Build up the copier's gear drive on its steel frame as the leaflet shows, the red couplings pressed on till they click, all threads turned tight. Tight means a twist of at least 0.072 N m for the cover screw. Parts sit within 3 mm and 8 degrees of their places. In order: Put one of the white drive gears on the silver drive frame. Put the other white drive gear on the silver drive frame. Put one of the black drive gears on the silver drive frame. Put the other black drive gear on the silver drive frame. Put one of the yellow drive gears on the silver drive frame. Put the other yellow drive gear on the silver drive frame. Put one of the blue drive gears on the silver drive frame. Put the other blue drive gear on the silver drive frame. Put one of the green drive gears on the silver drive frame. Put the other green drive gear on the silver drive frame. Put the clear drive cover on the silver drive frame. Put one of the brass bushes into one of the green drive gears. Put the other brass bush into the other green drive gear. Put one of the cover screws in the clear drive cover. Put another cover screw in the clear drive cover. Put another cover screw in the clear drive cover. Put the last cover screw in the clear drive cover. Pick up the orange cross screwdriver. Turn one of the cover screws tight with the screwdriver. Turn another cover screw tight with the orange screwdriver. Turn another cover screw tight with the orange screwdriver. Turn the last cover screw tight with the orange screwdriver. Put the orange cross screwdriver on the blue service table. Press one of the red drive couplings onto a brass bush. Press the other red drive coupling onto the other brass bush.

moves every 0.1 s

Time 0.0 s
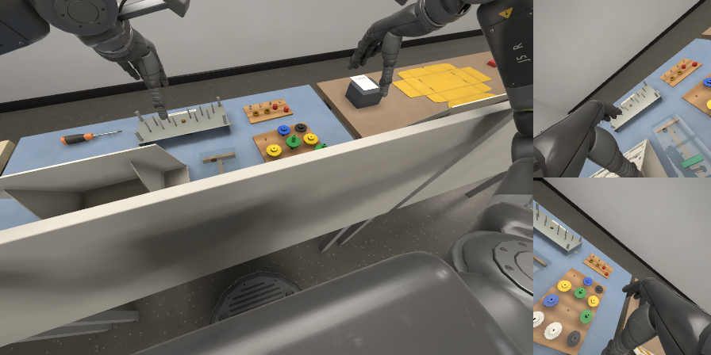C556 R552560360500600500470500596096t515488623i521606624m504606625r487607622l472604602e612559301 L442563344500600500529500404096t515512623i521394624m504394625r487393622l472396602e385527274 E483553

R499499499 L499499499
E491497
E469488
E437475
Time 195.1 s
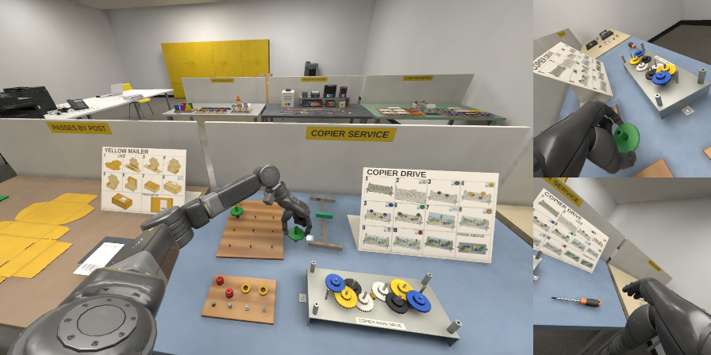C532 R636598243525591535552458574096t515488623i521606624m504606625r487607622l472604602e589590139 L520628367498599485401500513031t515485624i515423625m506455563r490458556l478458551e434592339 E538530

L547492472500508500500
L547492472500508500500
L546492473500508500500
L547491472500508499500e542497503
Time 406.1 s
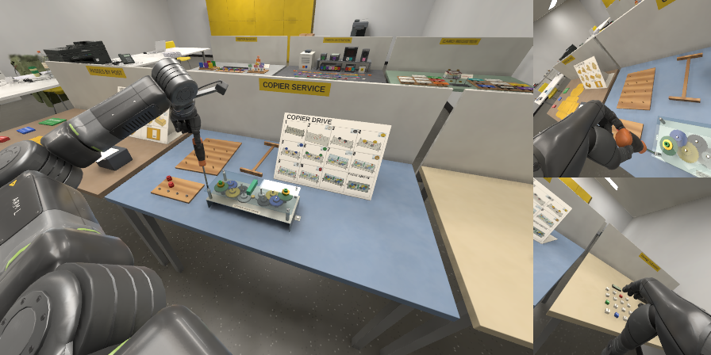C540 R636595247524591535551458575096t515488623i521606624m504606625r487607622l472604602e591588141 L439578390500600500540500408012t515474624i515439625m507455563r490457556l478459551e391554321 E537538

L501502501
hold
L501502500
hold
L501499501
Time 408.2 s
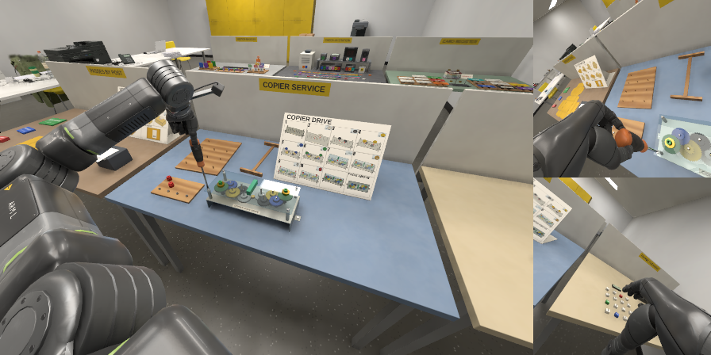C540 R636595247524591535551458575096t515488623i521606624m504606625r487607622l472604602e591588141 L437578389500600500540500408012t515474624i515439625m507455562r489457556l478458551e389556319 E537538

L501500501500506500500
L502501502500516500500
L503502501500529500500
L504502501500543500500
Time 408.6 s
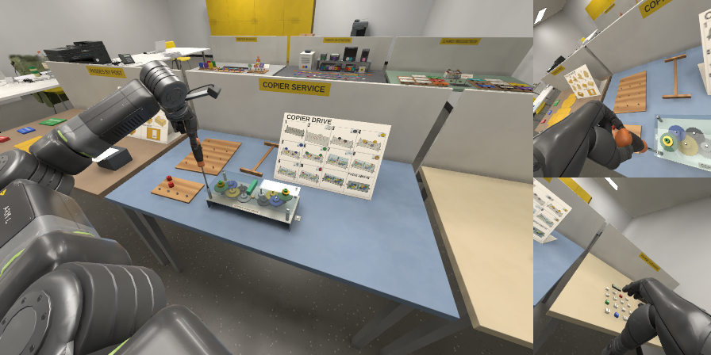C540 R636595247524591535551458575096t515488623i521606624m504606625r487607622l472604602e591588141 L437578390500600500520500402012t515474624i515439625m507455562r489457556l478458551e387557317 E537538

L504502500500551500500
L504501500500555500500
L505501500500557500500
L505501500500557499500
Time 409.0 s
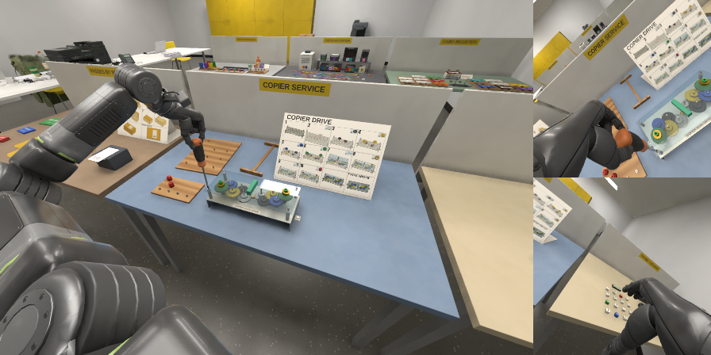C540 R636595247524591535551457575096t515488623i521606624m504606625r487607622l472604602e591588142 L439578389499600499448499414012t515474624i516439625m507455562r489457556l478458551e384559313 E537538

L505501498500558499500
L503501497500556499500
L503501497500543499500
L502501499500523499500
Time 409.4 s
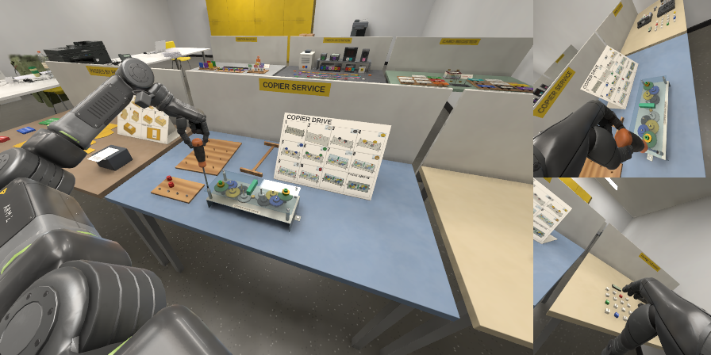C540 R636595247524591535551458575096t515488623i521606624m504606625r487607622l472604602e591588141 L440578388500600500404500472012t515474624i516439625m507455562r489457556l478458551e389556318 E537538

hold
hold
hold
L501499501500498501500
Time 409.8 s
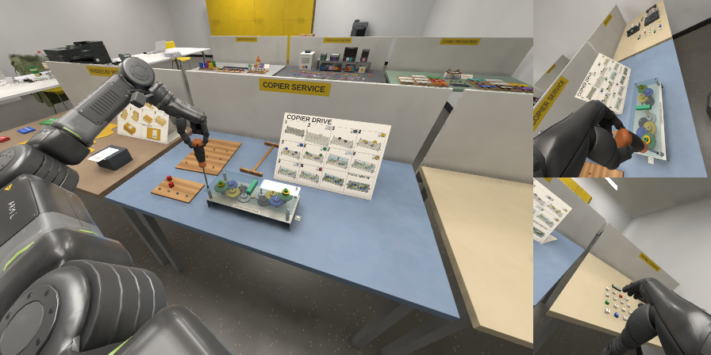C540 R636595247524591535551457575096t515488623i521606624m504606625r487607622l472604602e591588141 L440578388500600500402500478012t515474624i516439625m507455562r489457556l478458551e389555319 E537538

L501497501500495501500
L501497502500490500500
L501498502500484500500
L500499502500475500500
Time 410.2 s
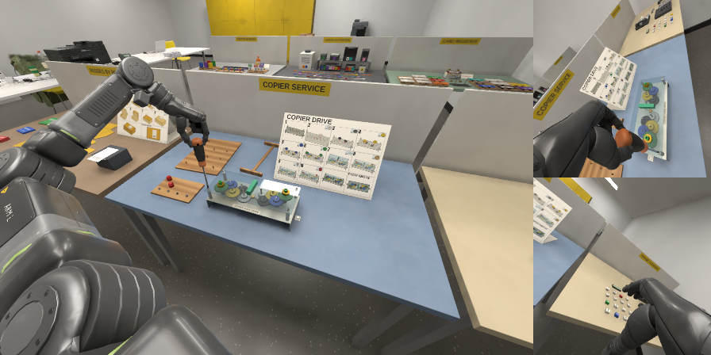C540 R636595247524591535551458575096t515488623i521606624m504606625r487607622l472604602e591588141 L440578388500600500406500465012t515474624i516439625m507455562r489457556l478458551e388556317 E537538

L499499502500465500500
L498500503500454500500
L498501503500447500500
L498501503500443500500
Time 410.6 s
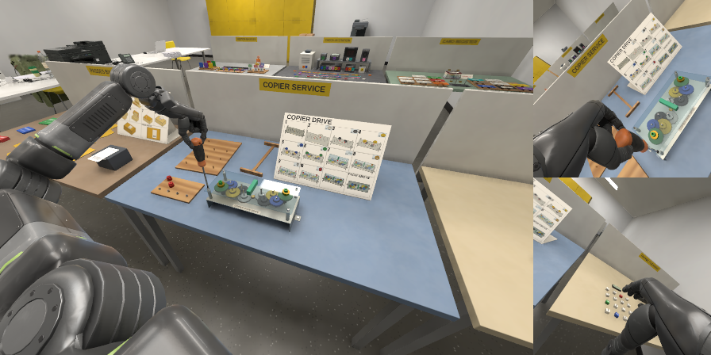C540 R636595247524591535551458575096t515488623i521606624m504606625r487607622l472604602e591588141 L439578389499600500442500419012t515474624i516439625m507455562r489457556l478458551e384559312 E537538

L497501502500442500500
L497501502500442500500
L497502501500440500500
L499502501500469500500
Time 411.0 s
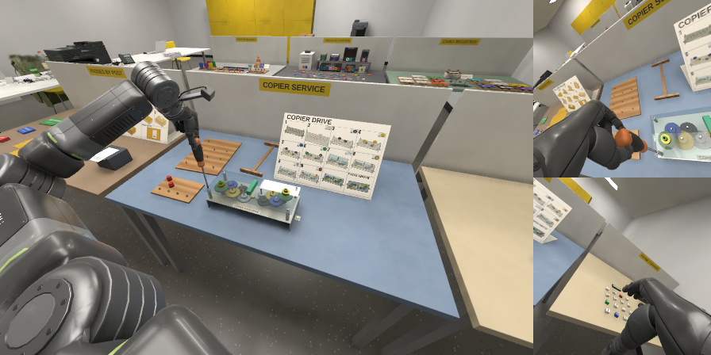C540 R636595247524591535551458575096t515488623i521606624m504606625r487607622l472604602e591587142 L437578390501600500520500402012t515474624i516439625m507455562r489457556l478458551e387556316 E537538

L502502501499514500500
Re500499500 L503502500499547501500e487510483
L503502500500557500500
L505502500500558500500
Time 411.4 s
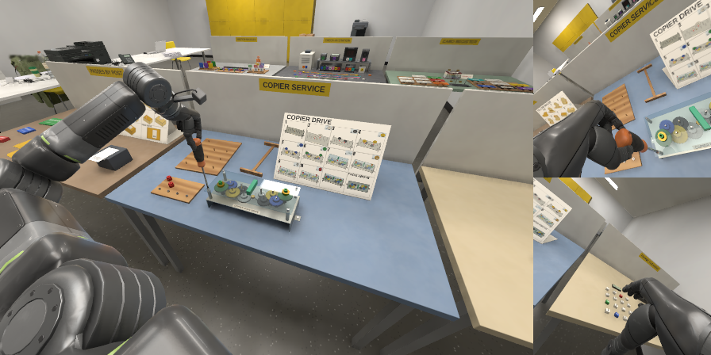C540 R636595247524591535551457575096t515488623i521606624m504606625r487607622l472604602e591587141 L439578390500600500478500403012t515474624i516439625m507455562r489457556l478458551e384559313 E537538

L505502500500559500500
L505501499500559500500
L504501498500560499500
L503501497500555499500
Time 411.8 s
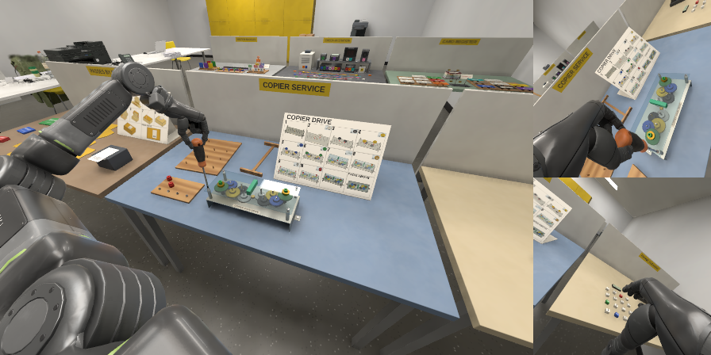C540 R636595247524591535551458575096t515488623i521606624m504606625r487607622l472604602e591587141 L440578389499600500414499450012t515474624i516439625m507455562r489457556l478458551e386557316 E537538

L503499499500532499500
L502497500500509499500
L500497501500493500500
L500498501500484500500
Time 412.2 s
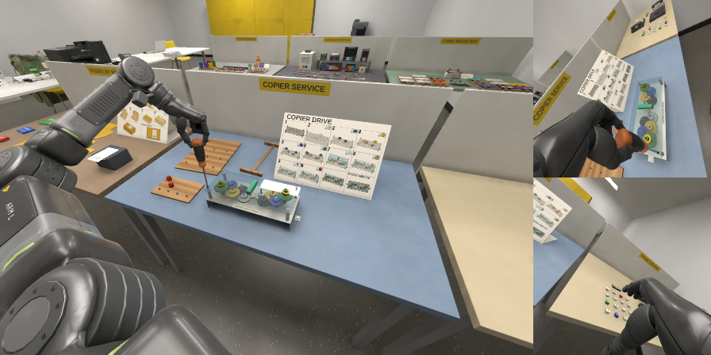C540 R636595247524591535551458575096t515488623i521606624m504606625r487607622l472604602e591587141 L440578388499600500404500471012t515474624i516439625m507455562r489457556l478458551e389556318 E537538

L500499502500474500500
L500499502500464500500
L498500503500454500500e490508485
L498500503500447500500
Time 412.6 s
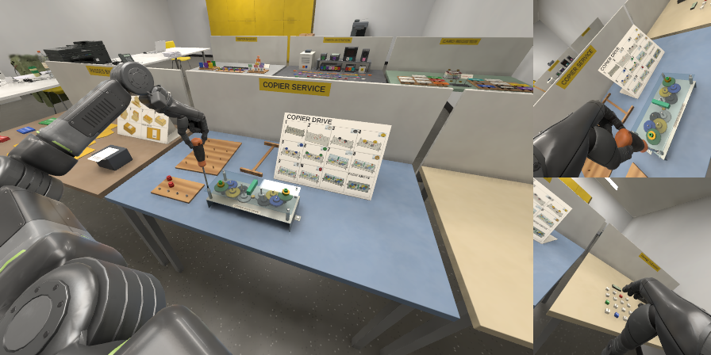C540 R636595247524591535551458575096t515488623i521606624m504606625r487607622l472604602e591587141 L439578389499600500429499430012t515474624i516439625m507455562r489457556l478458551e385558313 E537538

L498501503500443500500
L497501502500442500500
L497501502500441500500
L497502501500440500500
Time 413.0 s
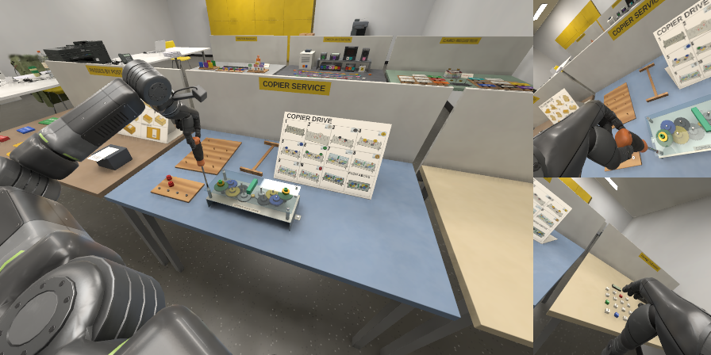C540 R636594247524591535551458575096t515488623i521606624m504606625r487607622l472604602e591587141 L438577389500600500502500400012t515474624i516439625m507455562r489457556l478458551e385557314 E537538

L499502501500473500500
L502502501499519500500
Re499500500 L503502500499550500500e486508481
L504502500500559500500
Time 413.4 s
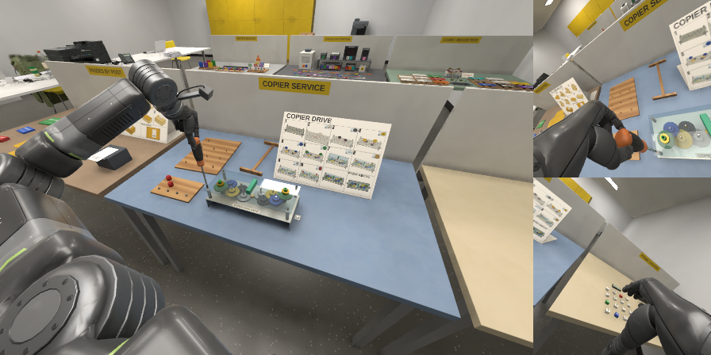C540 R636595247524591535551458575096t515488623i521606624m504606625r487607622l472604602e590587141 L438577389500600499495499400012t515474624i516439625m507455562r489457556l478458551e384557313 E537538

L505502500500558500500
L505502500500558500500
L505501499500559500500
L504501498500559499500
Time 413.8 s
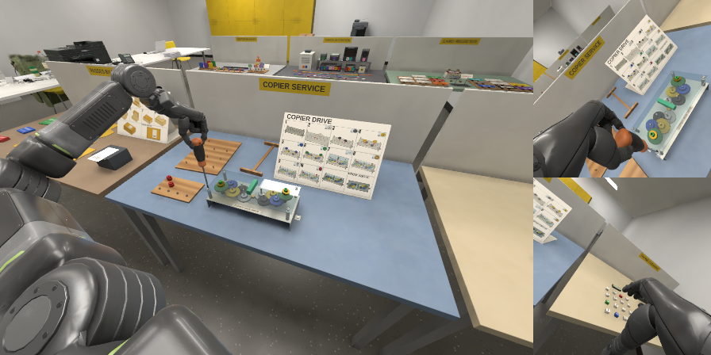C540 R636595247524591535551457575096t515488623i521606624m504606625r487607622l472604602e591587142 L440578389499600500425499434012t515474624i516439625m507455562r489457556l478458551e385558314 E537538

L503500497500552499500
L502499499500531499500
L502497500500507499500
L501497501500492500500
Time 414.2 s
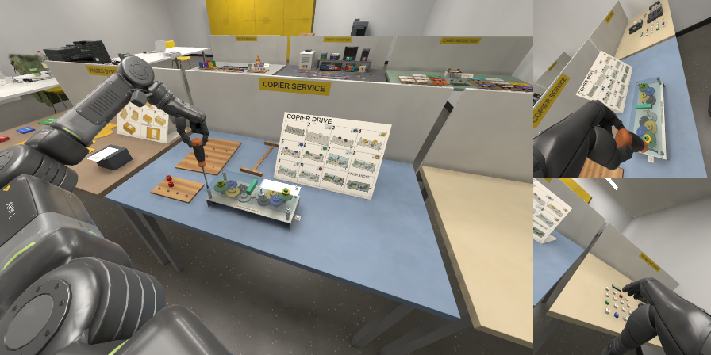C540 R636595247524591535551458575096t515488623i521606624m504606625r487607622l472604602e591587141 L440578388500600500403500474012t515474624i516439625m507455562r489457556l478458551e389555318 E537538

L500498501500483500500
L500499502499473500500
L500499503499463500500
Re500500501 L499500503500453500500e490508485
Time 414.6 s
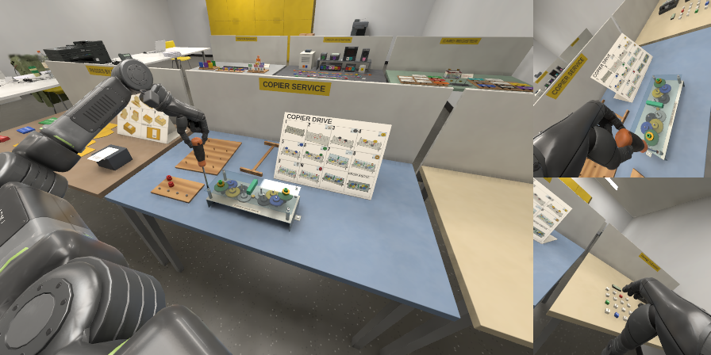C540 R636595247524591535551458575096t515488623i521606624m504606625r487607622l472604602e591587141 L440577389499600499419499442012t515474624i516439625m507455562r489457556l478458551e386557314 E537538

L498500503501446500500
L498501502500444500500
L497501502500442500500
L497502502500441500500
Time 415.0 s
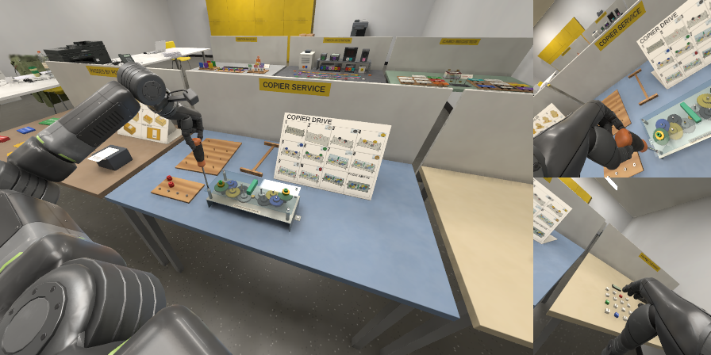C540 R636595247524591535551457575096t515488623i521606624m504606625r487607622l472604602e591588142 L438578390500600499483500402012t515474624i516439625m507455562r489457556l478458551e384558313 E537538

L496502501500442500500
L499502501500477500500
L503502502499523501500
L503502501499551501500e486508482
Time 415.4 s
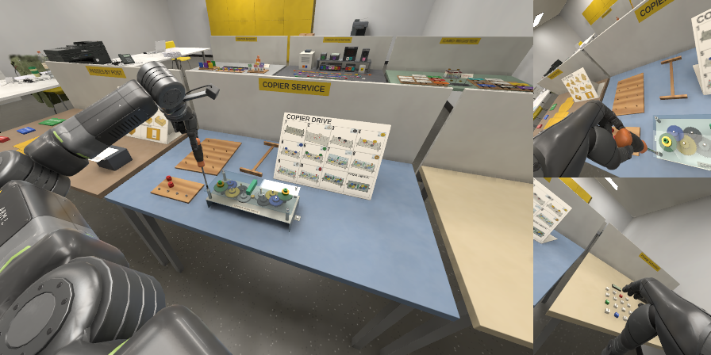C540 R636595247524591535551458575096t515488623i521606624m504606625r487607622l472604602e590588141 L438578390500600500513500401012t515474624i516439625m507455562r489457556l478458551e386557315 E537538

L503502500500558500500
L504501499500559500500
L505501499500559500500
L506502499500559499500
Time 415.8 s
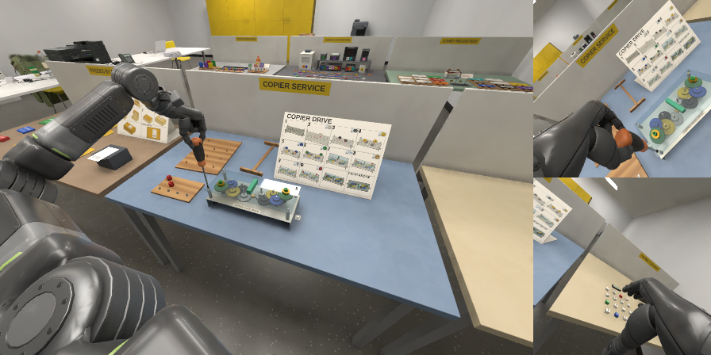C540 R636594247524590535551457575096t515488623i521606624m504606625r487607622l472604602e591588142 L439578389499600500438499421012t515474624i516439625m507455562r489457556l478458551e384558312 E537538

L504501498500560499500
L503501498500551499500
L502501499500530499500
hold
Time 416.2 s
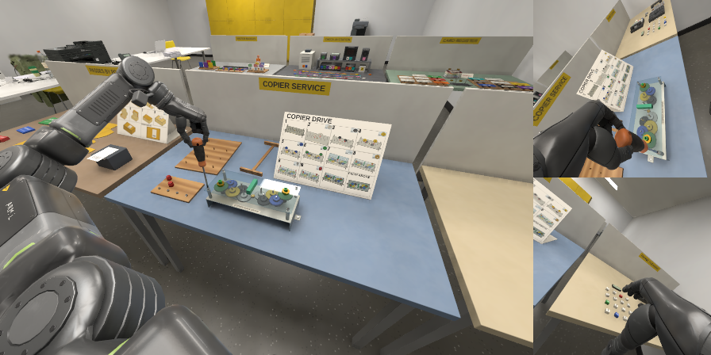C540 R636594247524591535551458575096t515488623i521606624m504606625r487607622l472604602e591588141 L440578388499600500403500476012t515474624i516439625m507455562r489457556l478458551e389555319 E537538

hold
hold
L501499501500499500500
L501497502499496500500
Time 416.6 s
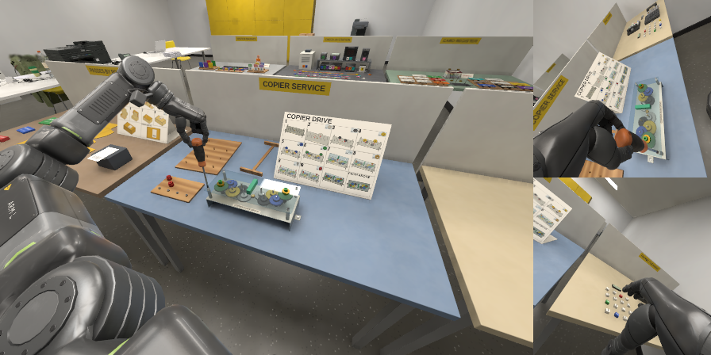C540 R636594247524591535551457575096t515488623i521606624m504606625r487607622l472604602e591588141 L440578388499600500403499477012t515474624i516439625m507455562r489457556l478458551e389555319 E537538

L501497502500491499500
L501498502500484499500
L500499502500475500500
L499499502500465500500
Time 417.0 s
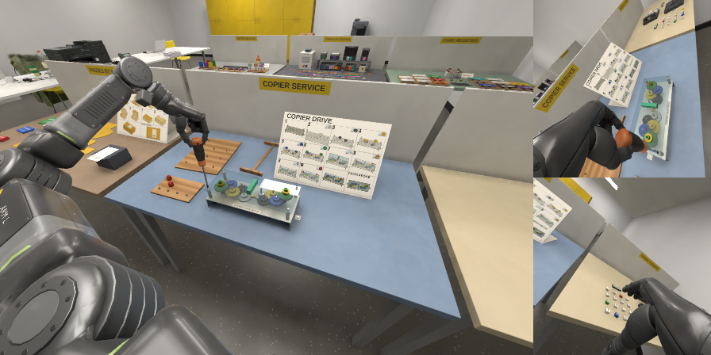C540 R636594247524591535551458575096t515488623i521606624m504606625r487607622l472604602e591588141 L440577388500600500410500456012t515474624i516439625m507455562r489457556l478458551e387556316 E537538

L498500503500455500500
L498500503500447500500
L498500503500443500500
L498501502500442500500
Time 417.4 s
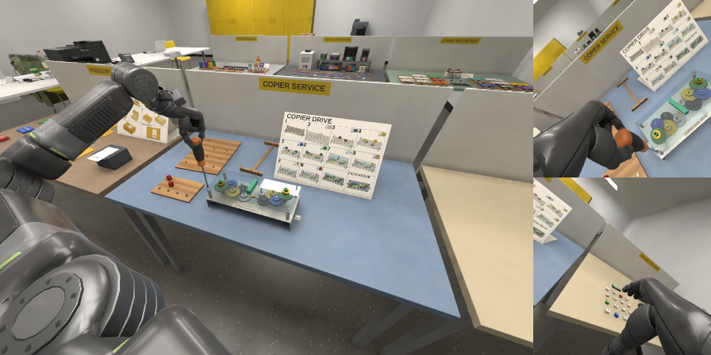C540 R636594247524591535551457575096t515488623i521606624m504606625r487607622l472604602e591588141 L439577389500600500460500408012t515474624i516439625m507455562r489457556l478458551e383557311 E537538

L497501502500442500500
L497502501500440500500
L499502501500468500500
L502502501499515501500
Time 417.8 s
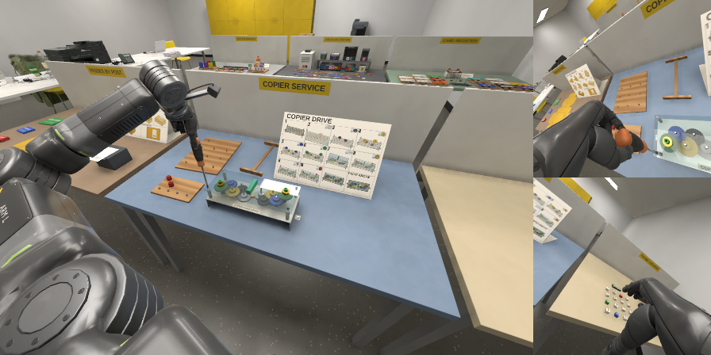C540 R636595247524591535551458575096t515488623i521606624m504606625r487607622l472604602e591587141 L437578390501600501528501404012t515474624i516439625m507455562r489457556l478458551e387555317 E537538

L503502501499548501500e486505481
L503501500499558500500
L504501499500558499500
L505501500500558499500
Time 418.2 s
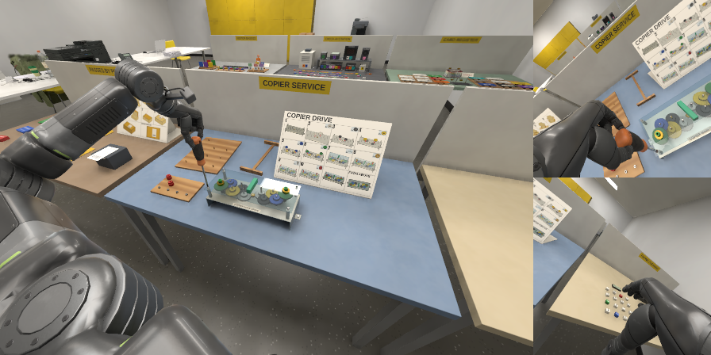C540 R636594247524590535551457575096t515488623i521606624m504606625r487607622l472604602e591587142 L439577389499600499459499409012t515474624i516439625m507455562r489457556l478458551e383556311 E537538

L505501499500559499500
L504501498500559499500
L503500497500554499500
L503499499500533499500
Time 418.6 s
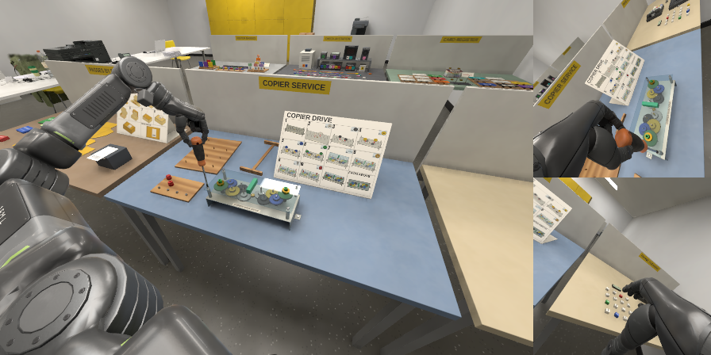C540 R636594247524591535551458575096t515488623i521606624m504606625r487607622l472604602e591587141 L440577388499600500406499465012t515474624i516439625m507455562r489457556l478458551e388555317 E537538

L502497500500510499500
L500497501500493500500
L500497501500484500500
L500499502500473500500
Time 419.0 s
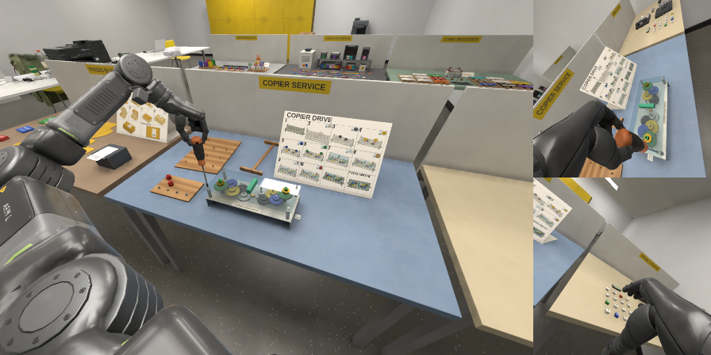C540 R636594247524591535551458575096t515488623i521606624m504606625r487607622l472604602e591587141 L440576388499600500406499465012t515474624i516439625m507455562r489457556l478458551e388555317 E537538

L499500503500464500500
Re499500500 L498500503500454500500e488504484
L498500503500447500500
L498500503500443500500
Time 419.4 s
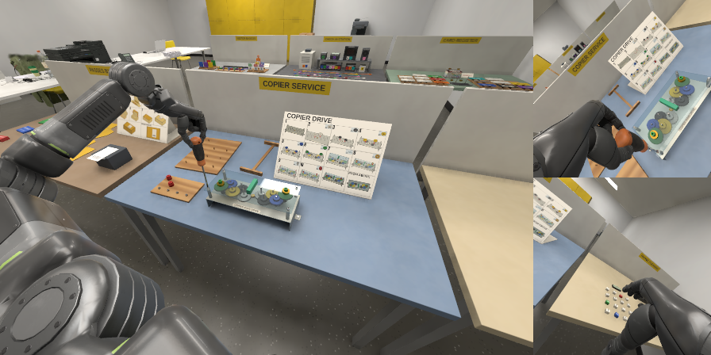C540 R636594247524590535551457575096t515488623i521606624m504606625r487607622l472604602e591588142 L439577389500600500443499418012t515474624i516439625m507455562r489457556l478458551e384557311 E537538

L497501502500442500500
L497501501500440500500
L497502501500440500500
L499502501500473500500
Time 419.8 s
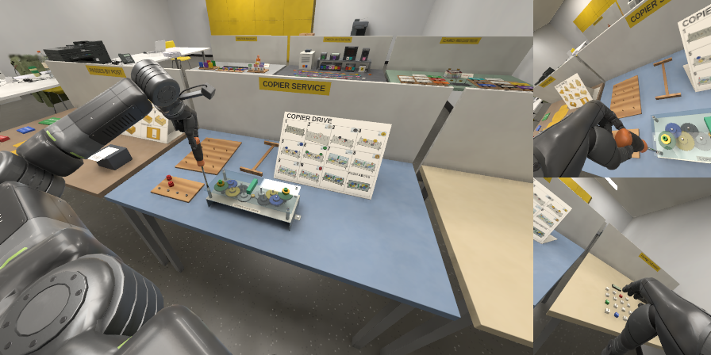C540 R636594247524591535551458575096t515488623i521606624m504606625r487607622l472604602e591588142 L437577389501600500523500403012t515474624i516439625m507455562r489457556l478458551e387556316 E537538

L503502502499520501500
L503502501499550501500
L504501500500558500500e488505484
L504501499500558499500e494505492
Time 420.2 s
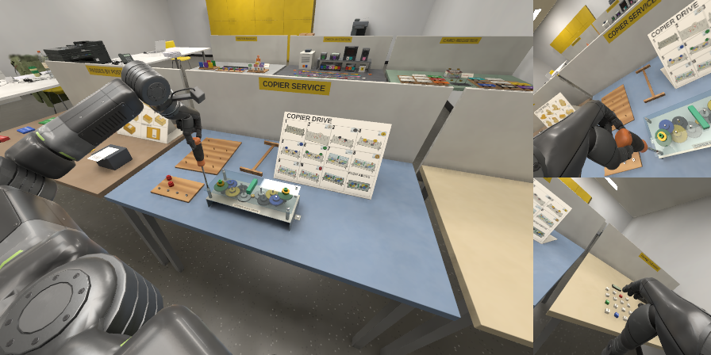C540 R636594247524590535551457575096t515488623i521606624m504606625r487607622l472604602e591588142 L438577389500600500476499403012t515474624i516439625m507455562r489457556l478458551e384556312 E537538

L505501499500559499500e500502502
L505501499500558500500e507498511
L505501498500559500500
L503500497500552499500
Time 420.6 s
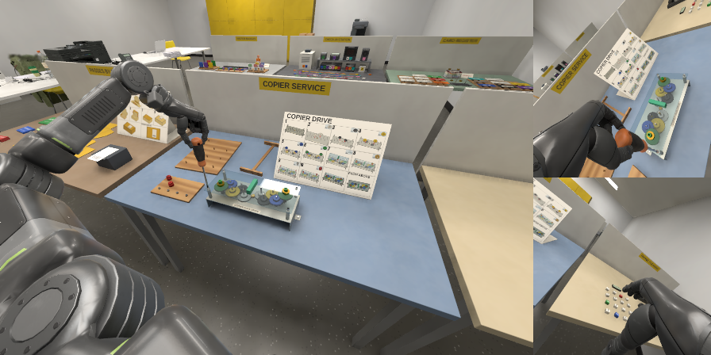C540 R636594247524591535551458575096t515488623i521606624m504606625r487607622l472604602e591588142 L440578388499600500413499451012t515474624i516439625m507455562r489457556l478458551e386556315 E537538

L502498499500531499500
L501497500500507499500
L501497501500492500500
L501498501500483500500
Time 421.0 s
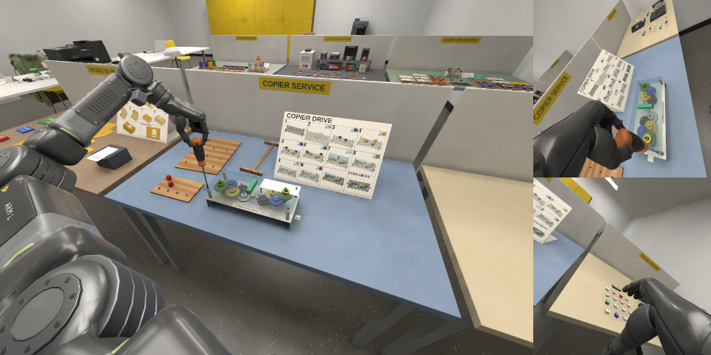C540 R636594247524591535551458575096t515488623i521606624m504606625r487607622l472604602e591588141 L440577388499600500405500470012t515474624i516439625m507455562r489457556l478458551e388555318 E537538

L500499502500473500500
L499499503500463500500
L498500503500453500500
L498500503500446500500
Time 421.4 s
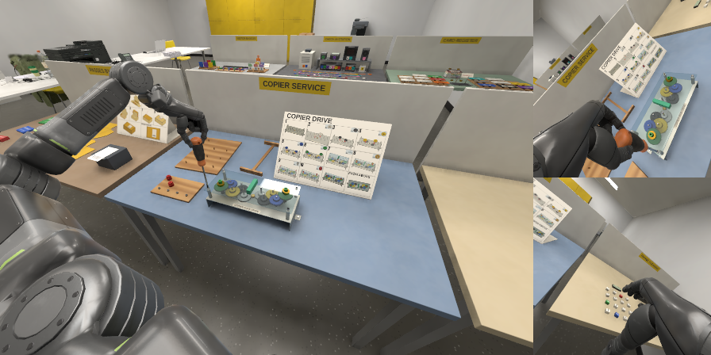C540 R636594247524591535551458575096t515488623i521606624m504606625r487607622l472604602e591588141 L439577389499600500430499428012t515474624i516439625m507455562r489457556l478458551e384556312 E537538

L498500502500443500500e497501497
L498501502500442500500
L497502502500441500500
L497502501500442500500
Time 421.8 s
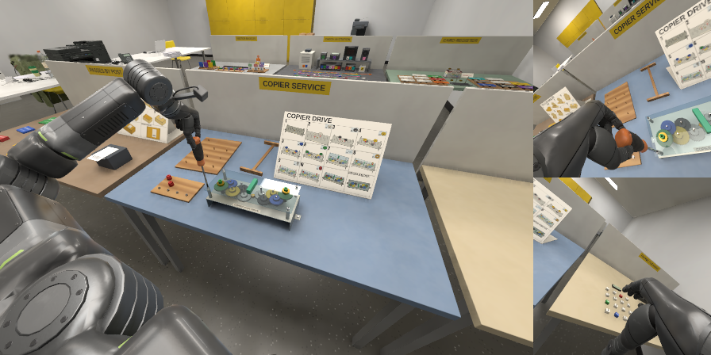C540 R636594247524591535551458575096t515488623i521606624m504606625r487607622l472604602e591588142 L438577389500600500504500400012t515474624i516439625m507455562r489457556l478458551e385556314 E537538

L499502501500477500500
L503502501499523500500
Re499500500 L503502500499551501500e486505480
L504501499500558500500
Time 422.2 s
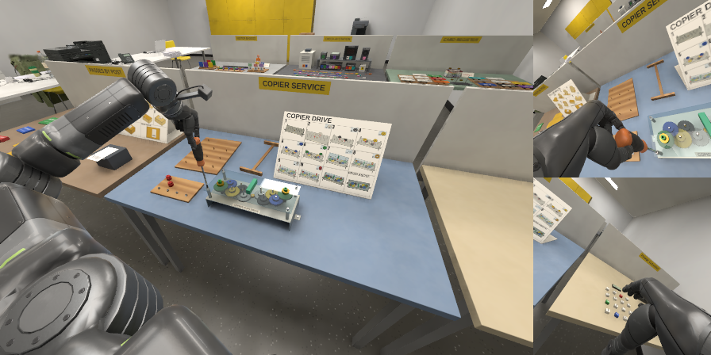C540 R636594247524591535551458575096t515488623i521606624m504606625r487607622l472604602e590588142 L438577389500600499493499400012t515474624i516439625m507455562r489457556l478458551e384556313 E537538

L505501500500558499500
L505502500500559500500
L505501499500559500500
L504501497500559499500
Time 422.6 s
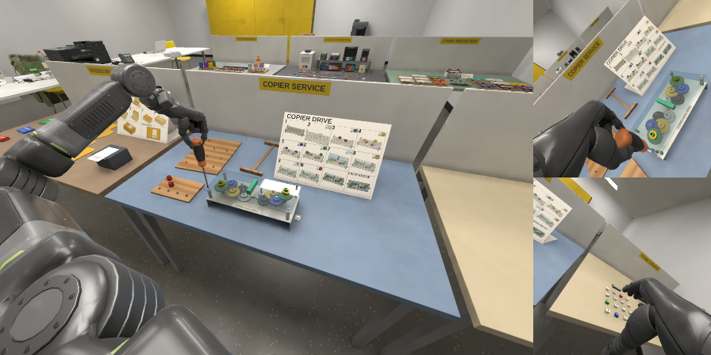C540 R636595247524591535551458575096t515488623i521606624m504606625r487607622l472604602e591588142 L440578389499600500424499436012t515474624i516439625m507455562r489457556l478458551e385557313 E537538

L503501497500552499500
L502501499500531499500
hold
L501500500
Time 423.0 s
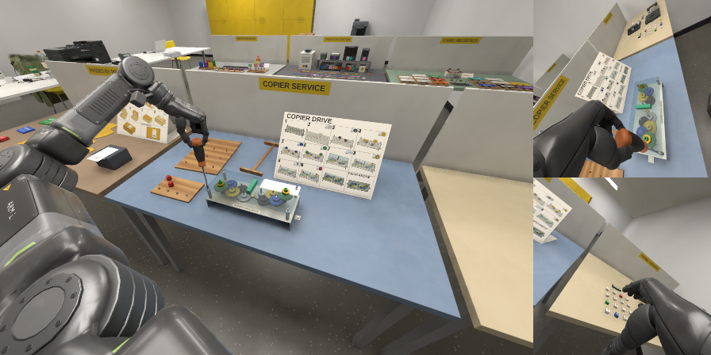C540 R636594247524591535551458575096t515488623i521606624m504606625r487607622l472604602e591588141 L440578388500600501403500477012t515474624i516439625m507455562r489457556l478458551e389555319 E537538

hold
hold
L501499501500499500500
L501498501500497500500
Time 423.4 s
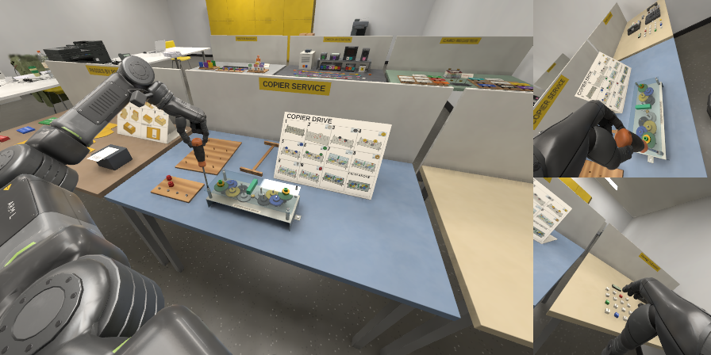C540 R636594247524591535551458575096t515488623i521606624m504606625r487607622l472604602e591588141 L440578388499600500403500476012t515474624i516439625m507455562r489457556l478458551e389555319 E537538

L501497501500492500500
L501497502500486500500
L500498502500477500500
L500499502500467500500
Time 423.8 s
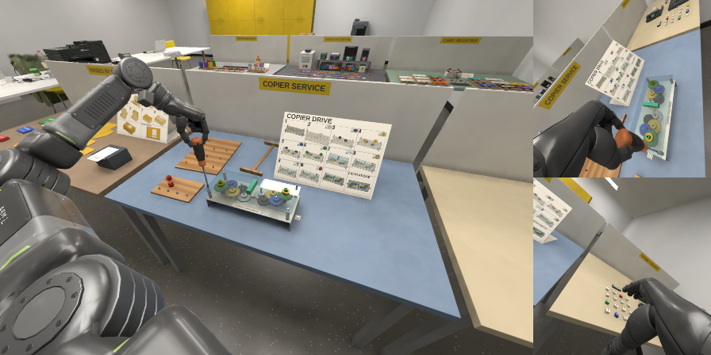C540 R636594247524591535551458575096t515488623i521606624m504606625r487607622l472604602e591588141 L440577388499600500412499453012t515474624i516439625m507455562r489457556l478458551e387556316 E537538

L499500502500456500500
L498501503500449500500e490504487
L497501503500445500500
L497501503500443500500
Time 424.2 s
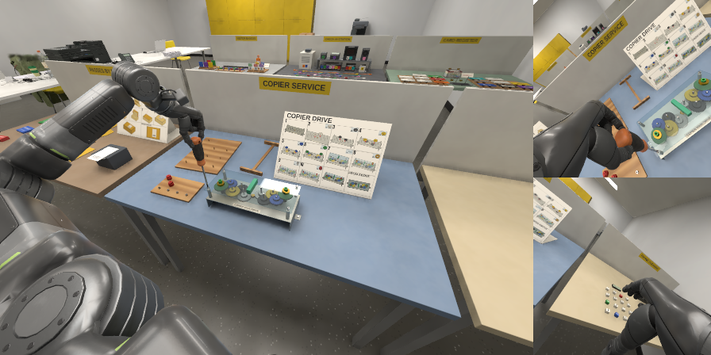C540 R636594247524591535551457575096t515488623i521606624m504606625r487607622l472604602e591588142 L438577389500600500465500406012t515474624i516439625m507455562r489457556l478458551e383557311 E537538

L497501502500441500500
L497502501500439500500
L498502501500460500500
L502502501500506500500
